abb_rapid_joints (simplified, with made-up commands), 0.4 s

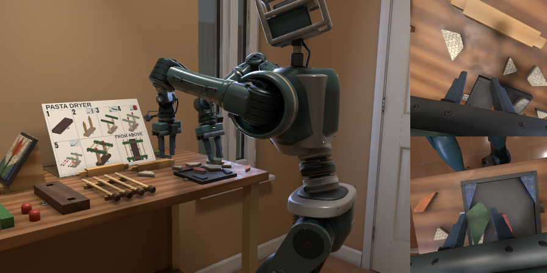R joints 114 26 -128 107 -54 64 73, 365 -102 71, -30 7 -95, 24 97 -1, 43. L joints 106 3 -120 68 -63 71 48, 521 -3 83, 0 0 -100, -16 -99 0, 43. Torso joints 392. Base. Camera -357 1195 405, 50 -85 -17, -86 -51 0
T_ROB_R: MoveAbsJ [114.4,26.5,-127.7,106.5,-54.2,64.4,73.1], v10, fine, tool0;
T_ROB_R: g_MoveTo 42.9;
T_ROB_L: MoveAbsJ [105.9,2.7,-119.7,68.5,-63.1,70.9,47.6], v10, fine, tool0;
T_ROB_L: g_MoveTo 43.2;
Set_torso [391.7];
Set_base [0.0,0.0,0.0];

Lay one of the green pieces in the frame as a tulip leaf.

T_ROB_R: MoveAbsJ [117.5,25.4,-130.0,115.3,-54.4,52.7,96.1], v150, fine, tool0;
T_ROB_R: g_MoveTo 34.7;
Set_base [-0.2,0.0,0.0];
